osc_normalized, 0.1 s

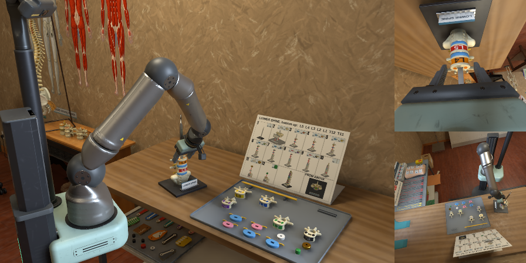R 485 189 137, -4 61 -79, -100 -7 0, 64. Base. Camera -198 -1058 754, 49 81 -33, 85 -52 -1

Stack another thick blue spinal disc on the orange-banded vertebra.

[0.002, -0.045, 0.006, 0.000, 0.000, 0.000, -0.17, 0.000, 0.000, 0.000]
